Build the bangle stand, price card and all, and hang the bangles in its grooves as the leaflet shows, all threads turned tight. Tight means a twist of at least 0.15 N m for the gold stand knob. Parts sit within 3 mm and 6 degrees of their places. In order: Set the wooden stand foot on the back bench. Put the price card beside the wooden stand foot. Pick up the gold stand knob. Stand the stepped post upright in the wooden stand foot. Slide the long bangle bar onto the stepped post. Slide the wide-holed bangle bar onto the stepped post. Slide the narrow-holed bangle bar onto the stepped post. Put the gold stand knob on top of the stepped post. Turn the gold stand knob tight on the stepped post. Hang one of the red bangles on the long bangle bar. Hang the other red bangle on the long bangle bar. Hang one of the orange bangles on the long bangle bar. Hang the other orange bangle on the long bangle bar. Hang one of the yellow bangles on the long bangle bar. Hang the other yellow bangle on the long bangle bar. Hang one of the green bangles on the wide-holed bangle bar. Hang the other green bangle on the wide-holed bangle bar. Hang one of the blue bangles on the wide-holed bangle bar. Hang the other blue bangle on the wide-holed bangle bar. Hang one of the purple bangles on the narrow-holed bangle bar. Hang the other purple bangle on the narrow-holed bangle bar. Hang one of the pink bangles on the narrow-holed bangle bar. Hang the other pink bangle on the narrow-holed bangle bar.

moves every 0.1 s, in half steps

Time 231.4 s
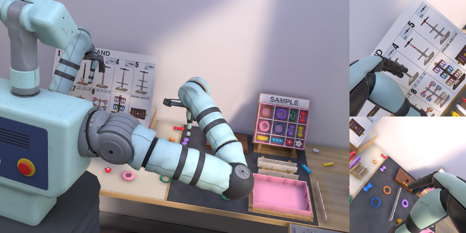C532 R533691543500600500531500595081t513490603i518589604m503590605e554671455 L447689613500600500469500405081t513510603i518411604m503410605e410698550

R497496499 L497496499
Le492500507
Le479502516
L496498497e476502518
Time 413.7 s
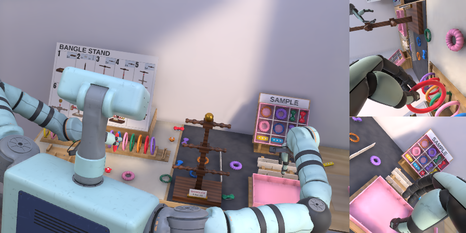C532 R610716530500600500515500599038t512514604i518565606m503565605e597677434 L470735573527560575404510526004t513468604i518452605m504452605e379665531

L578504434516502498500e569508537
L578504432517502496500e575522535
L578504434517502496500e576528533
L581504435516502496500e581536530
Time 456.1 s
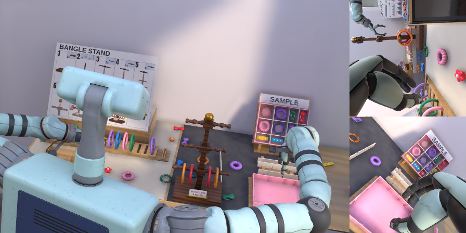C532 R609715530500600500515500599038t512514604i518565606m503565605e597677434 L452738571539569561409520536013t512473605i518449606m504448606e359686515

L402500547503492503500e469522458
L404500546501492504500
L404500546501494504500
L405500548503494505500
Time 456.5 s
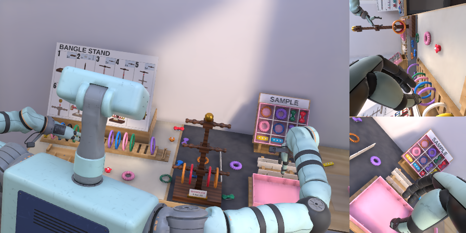C532 R609716530500600500515500599038t512514604i518565606m503565605e597677435 L430739581534569564407516532013t512473605i518449606m504448606e353688507

L405500548503492505500
L404500546501492504500
L404500546501492504500
L406500546501492506500
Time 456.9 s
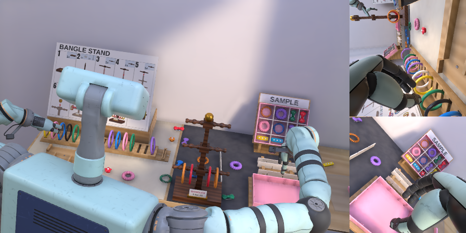C532 R609716530500600500515500599038t512514604i518565606m503565605e597677435 L408739592528570566405513527013t512473605i518449606m504448606e351689506

L409502547501492506500
L413506550503494505500
L446522548503496503500
L482536544500496502500
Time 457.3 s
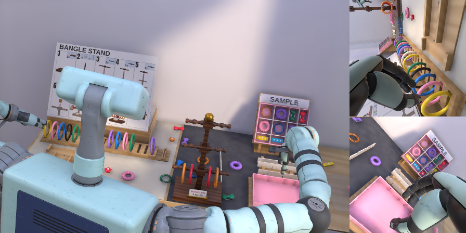C532 R609715530500600500515500599038t512514604i518565606m503565605e597677435 L393743603524570567404510524013t512473605i518449606m504448606e356693510

L500524527
L506506509
hold
hold
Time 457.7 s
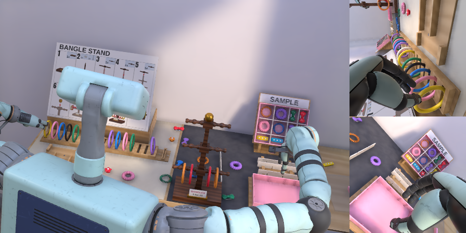C532 R609715530500600500515500599038t512514604i518565606m503565605e597677434 L393745606523570567403509523013t512473605i518449606m504448606e359696514

hold
hold
L503498497
L507496496
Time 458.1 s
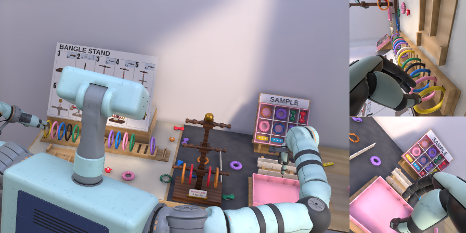C532 R609716531500600500515500599038t512514604i518565606m503565605e597677435 L394746606523570567403509523013t512473605i518449606m504448606e359696514

hold
hold
hold
L504512516
L508524531
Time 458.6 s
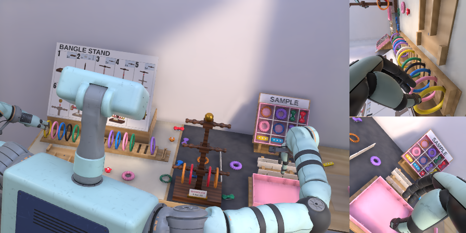C532 R609715530500600500515500599038t512514604i518565606m503565605e597677435 L394747607523570567403510523013t512473605i518449606m504448606e361697515

L510516524500502500500
L506504509
L502498500
hold
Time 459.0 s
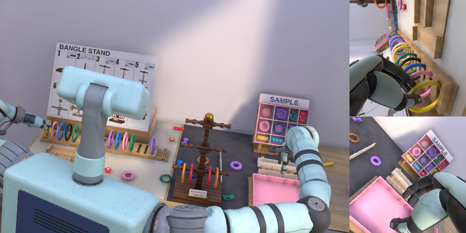C532 R609716531500600500515500599038t512514604i518565606m503565605e597677434 L396750611524570567404510524013t512473605i518449606m504448606e366700519

L499496496
Lt500495500i500504500m500503500
Lt500493500i500506500m500506500
Lt500493500i500506500
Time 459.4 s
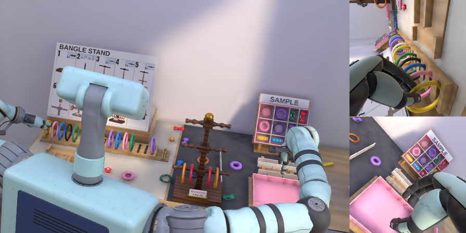C532 R609716531500600500515500599038t512514604i518565606m503565605e597677434 L395750611524570567403510524007t512470605i518451606m504451606e366700519

Lt500494500m500506500
Lt501494498i500504499m500501499
Lt501490496i500506497m500502498
hold
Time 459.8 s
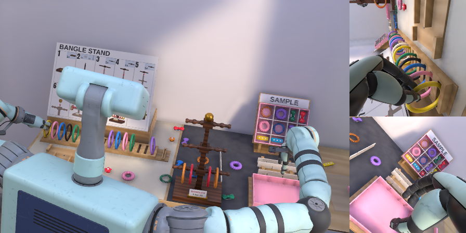C532 R609716530500600500515500599038t512514604i518565606m503565605e597677434 L395750611524570567403510524004t513469605i518453606m504452606e366700519

hold
L501492498
L501486498
L499478496
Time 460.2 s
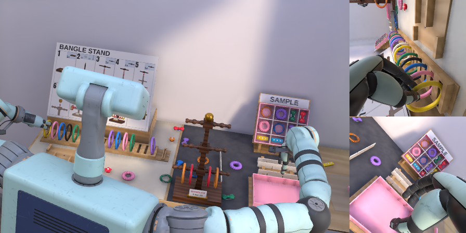C532 R609716531500600500515500599038t512514604i518565606m503565605e597677434 L396749611524570567403510524004t513469605i518453605m504452606e366699519

L499468494
L500458490
L497454470
L492454449
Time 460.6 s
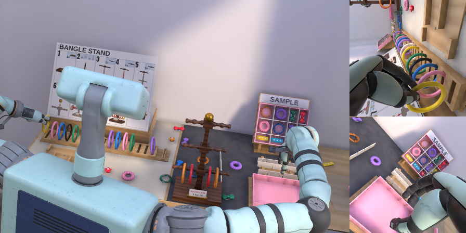C532 R609716531500600500515500599038t512514604i518565606m503565605e597677434 L395741608523570567403509524004t512469605i518453605m504452606e360694515

L491458438
L494462440
L497476462
hold
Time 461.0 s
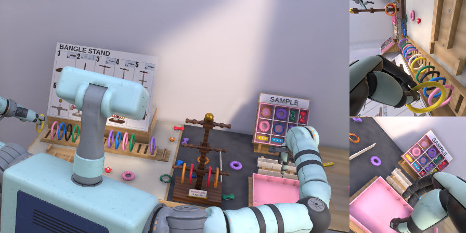C532 R609715530500600500515500599038t512514604i518565606m503565605e597677435 L393734597523570567403509524004t512469605i518453605m504452606e351685506

hold
hold
L499496496
hold
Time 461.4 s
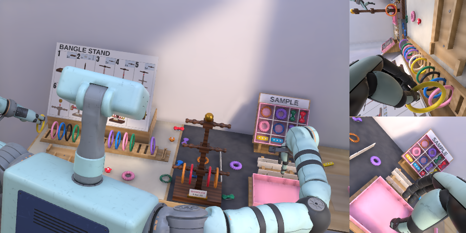C532 R609716531500600500515500599038t512514604i518565606m503565605e597677435 L393734597524570567403510524004t512469605i518453605m504452606e351685506

L499494494
L497494495
hold
L499496496
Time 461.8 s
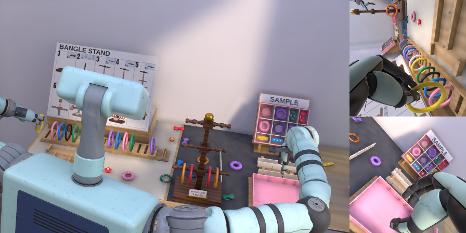C532 R609716531500600500515500599038t512514604i518565606m503565605e597677435 L393734597524570567403510524004t512469605i518453605m504452606e351684506

hold
hold
L542502479501498498500
L583508461503498495500
L596506454504500493500
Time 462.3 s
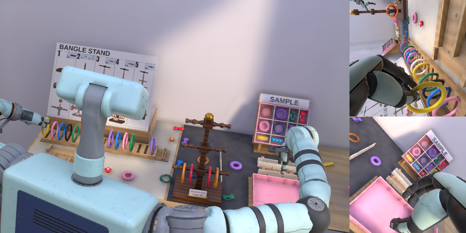C532 R609716531500600500515500599038t512514604i518565606m503565605e597677435 L402735593524569568403511523004t512469605i518453605m504452606e350684504

L598506454504500493500
L598508455504500493500
L596508456504500493500
L596508456502500493500
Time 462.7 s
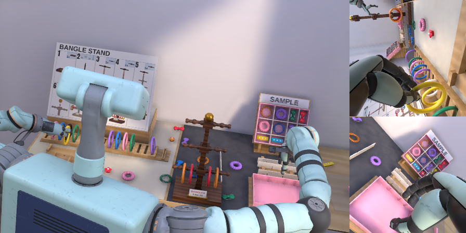C532 R609716530500600500515500599038t512514604i518565606m503565605e597677435 L421737585527566570404514523004t512468605i518453605m504452606e350686504

L598508455502500493500
L598508455504500493500t502492497m500504498
L598506455505500495500
L598504455503500495500
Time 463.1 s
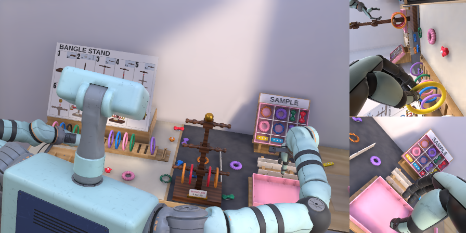C532 R609716530500600500515500599038t512514604i518565606m503565605e597677435 L442740575529563572404518523004t513469605i518453605m504452605e355686511

L596500454501500496500
L596494454501500498500
L596490454500500502500
L594490454e572498561
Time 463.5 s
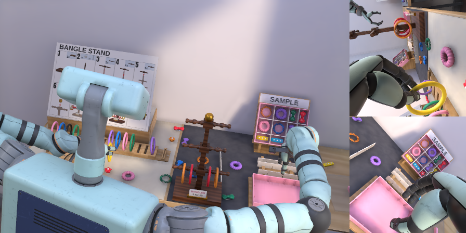C532 R609716530500600500515500599038t512514604i518565606m503565605e597677435 L466740565530561573405520522004t513469604i518453605m504452605e367683524

L594488454499502504500e577504555
L594486456e582514550
L596486454501500504500
L596488454
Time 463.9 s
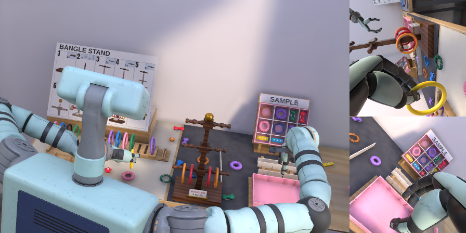C532 R609716530500600500515500599038t512514604i518565606m503565605e597677435 L487738555528562573404517522003t513469604i518453605m504453605e385686535

L594486456499500502500
L594486456499500502500e603514526
L595486458500500502500e606512520
L587490468e595514512
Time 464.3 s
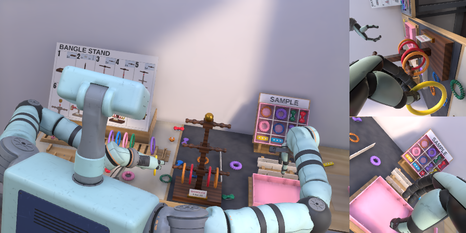C532 R610716530500600500515500599038t512514604i518565606m503565605e597677434 L509736545527563573404515522003t513469604i518453605m504453605e407690540

L576496482
L564500491
L550504492
L526502496
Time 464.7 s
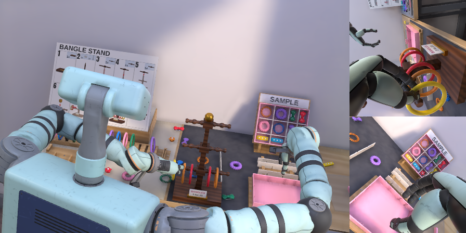C532 R610716530500600500515500599038t512514604i518565606m503565605e597677434 L524737542526563573404515522003t513469604i518453605m504453605e423693540

L506498499t500492498i499506498m500503499
hold
hold
hold
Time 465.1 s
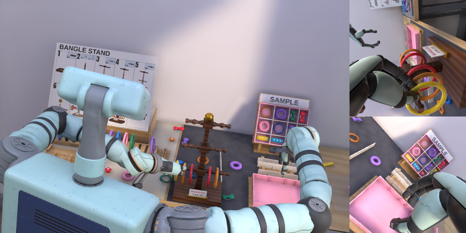C532 R610716530500600500515500599038t512514604i518565606m503565605e597677434 L525737542527563573404515522004t513469605i518453605m504452605e423694540

hold
L496498501
L497498503
L497498503
hold
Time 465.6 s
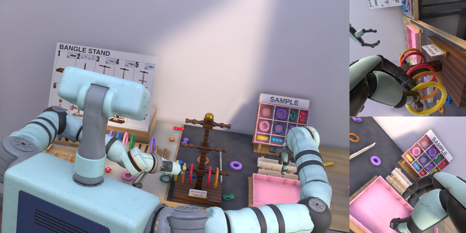C532 R610716530500600500515500599038t512514604i518565606m503565605e597677434 L525737543527563573404515522004t512469605i518453605m504452605e423694540

hold
L493498498500508498500
L490500494500516498500
L493502496500512498500
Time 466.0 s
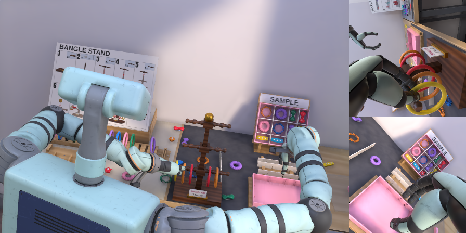C532 R610716530500600500515500599038t512514604i518565606m503565605e597677434 L524738542531562571405516528004t512469605i518453605m504452605e421693540

L496504499t501493498i500504499m500502499
L498502499t500498500i500501500m500501500
Lt500501500i500499500m500499500
Lt500501500m500499500
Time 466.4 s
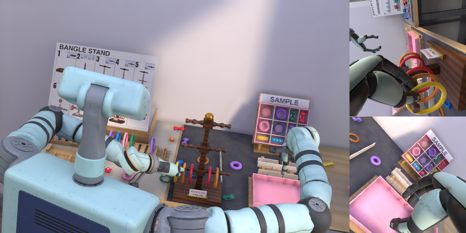C532 R610716530500600500515500599038t512514604i518565606m503565605e597677434 L524739542533562571406516530006t512470605i518452606m504452606e420694540

Lt500502500i500498500m500498500
Lt500502500i500497500m500497500
Lt500503500
hold
